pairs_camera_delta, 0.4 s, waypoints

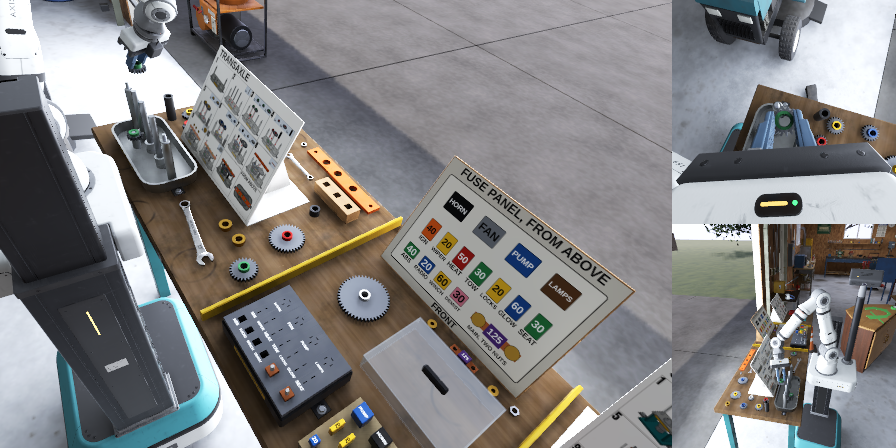R -526 -428 1081, -59 30 75, 52 -56 64, 25. Base. Camera 774, 13 -69 -71

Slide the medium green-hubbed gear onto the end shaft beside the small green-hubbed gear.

position x=-4 y=+11 z=-18 rotation rx=+5.8 ry=-29.3 rz=-29.8 grip=-25 | base forward=-1 left=+0 turn_left=+0.0
